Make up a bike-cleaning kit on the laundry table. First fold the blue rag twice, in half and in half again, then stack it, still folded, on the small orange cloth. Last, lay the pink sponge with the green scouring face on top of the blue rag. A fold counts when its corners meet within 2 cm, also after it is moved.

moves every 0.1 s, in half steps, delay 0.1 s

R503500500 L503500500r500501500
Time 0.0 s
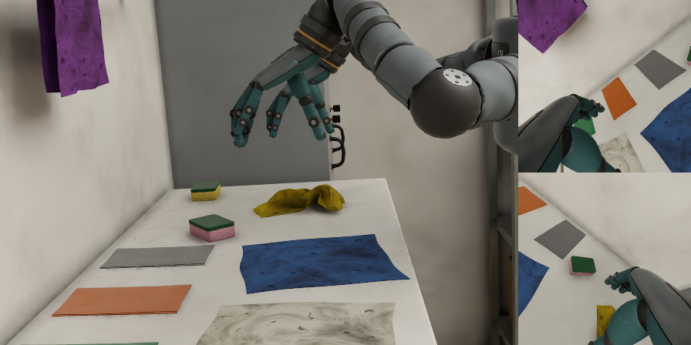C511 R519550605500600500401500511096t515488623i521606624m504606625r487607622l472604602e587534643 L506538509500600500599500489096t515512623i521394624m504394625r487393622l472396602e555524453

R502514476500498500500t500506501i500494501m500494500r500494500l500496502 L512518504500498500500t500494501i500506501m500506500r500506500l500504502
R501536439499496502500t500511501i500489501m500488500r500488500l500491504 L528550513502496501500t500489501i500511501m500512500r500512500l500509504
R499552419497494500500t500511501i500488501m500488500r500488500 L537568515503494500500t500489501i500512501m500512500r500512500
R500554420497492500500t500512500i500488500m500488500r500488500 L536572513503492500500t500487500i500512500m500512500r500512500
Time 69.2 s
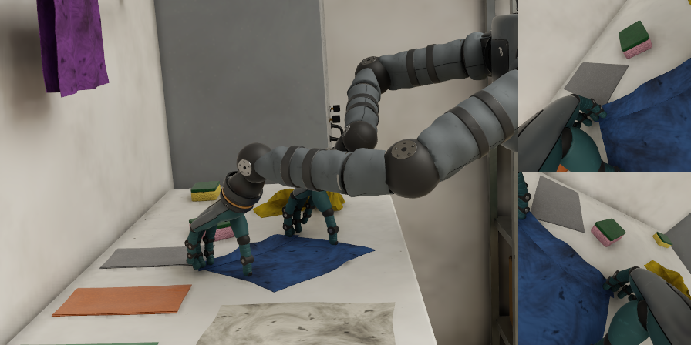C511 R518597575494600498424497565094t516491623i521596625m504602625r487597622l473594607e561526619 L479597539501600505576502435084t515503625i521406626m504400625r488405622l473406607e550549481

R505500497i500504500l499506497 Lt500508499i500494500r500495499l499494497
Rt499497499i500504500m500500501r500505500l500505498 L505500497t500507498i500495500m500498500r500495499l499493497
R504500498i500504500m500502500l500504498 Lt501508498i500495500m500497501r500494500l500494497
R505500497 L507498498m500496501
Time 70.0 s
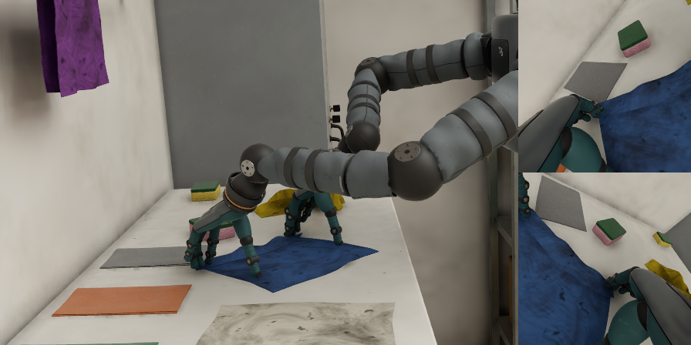C511 R519597574494600498424497565096t515487622i521604625m504606625r487605621l473601604e561526618 L480597538501600505576503435096t515513623i521397625m504392625r487394622l472396603e551549479

R504496498t500500501 L506494499m500501500
R503488500 L503488500
R502472501m500499500 L503472500
R502458501m500498500l500499501 L503456500
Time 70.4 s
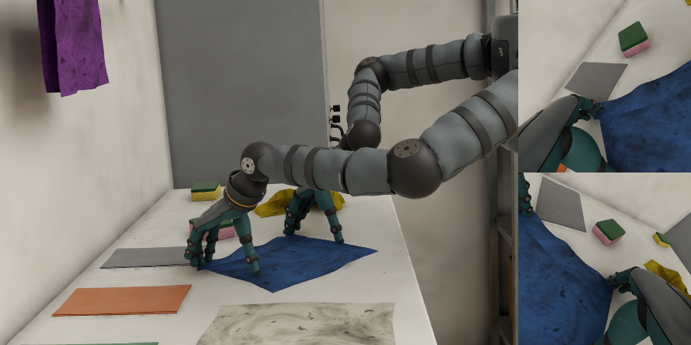C511 R519594573494600498424497565096t515487623i521606624m504609625r487607621l472604602e561525618 L480594538501600505576503435096t515512623i521395624m504393625r487393622l472396602e550547478

R503450500 L504446501
R503448500l500500501e501468506 L504448501
R503468500 L503466500
R503488500 L503488500
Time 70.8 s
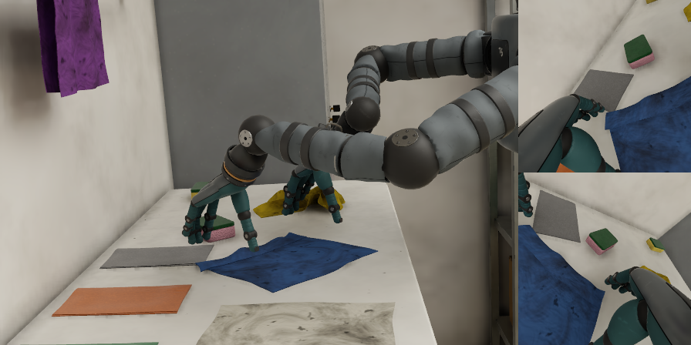C511 R520585573494600498424497565096t515487623i521606624m504607625r487607621l472603603e561519620 L481585538501600505576503435096t515512623i521395624m504393625r487393622l472396602e549544477

hold
Rl500502499
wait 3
R503502500 L502500501
hold
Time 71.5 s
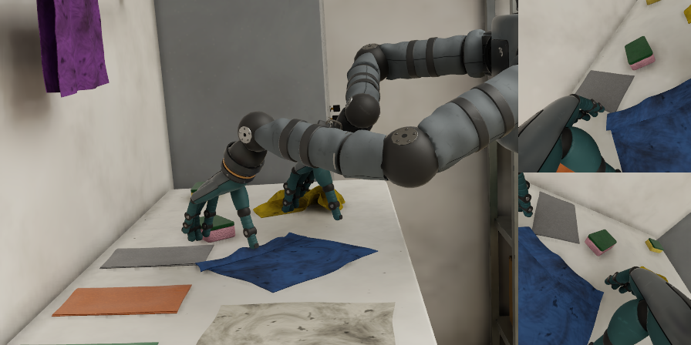C511 R520585573494600498424497565096t515487623i521606624m504607625r487607621l472605602e561519620 L481585538501600505576503435096t515512623i521395624m504393625r487393622l472396602e549544477

R502500501
hold
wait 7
R504500498500502500500t500505501i500495501m500494500r500495500l500497502 L504500498500502500500t500491501i500508501m500506500r500505500l500503502
R504500498500504500500t500511501i500490501m500489500r500489500l500492504 L504500498500504500500t500486501i500514501m500511500r500511500l500508504
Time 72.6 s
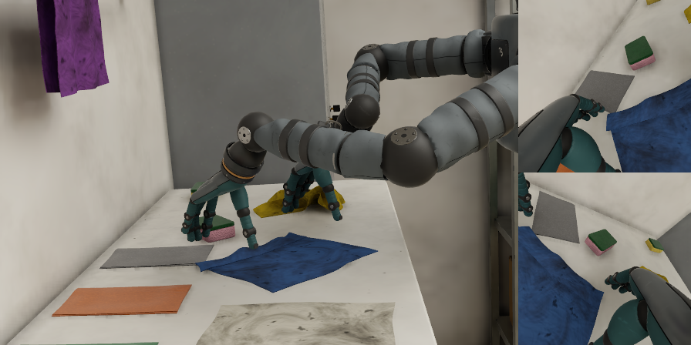C511 R520585574494600498424497565096t515487623i521606624m504607625r487607621l472605602e561519620 L480585539501600505576503435096t515512623i521395624m504393625r487393622l472396602e549544477

R505502497500504500500t500512501i500488501m500488500r500488500l500491505 L503500497500504500500t500485501i500514501m500513500r500511500l500509505
R505502497500504500500t500514500i500488500m500488500r500488500l500492504 L504500498500504500500t499488500i500511500m500513500r500511500l500508504
R504502498500504500500t500513500i500488500m500488500r500488500l500494503 L504500498500504500500t500488500i500511500m500512500r500511500l500508503
R504502498500504500500t500513500i500488500m500488500r500488500l501491503 L505502497500504500500t500487500i500511500m500512500r500511500l500511502
